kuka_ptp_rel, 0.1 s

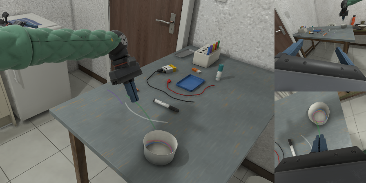R joints -46 125 29 76 88 -82 -73, 815 -780 168, -4 -50 -86, -99 11 -1, 3. L joints 40 17 -16 103 81 -60 127, 870 49 195, 40 -91 -7, -86 -35 -36, 110. Torso joints 561. Camera 292 -1208 636, 66 52 -54, 64 -77 4

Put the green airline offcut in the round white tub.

R: PTP_REL {A1 -1.92, A2 1.21, A3 0.27, A4 -4.69, A5 2.24, A6 -1.81, A7 1.62}
R: GRIP(0.0)
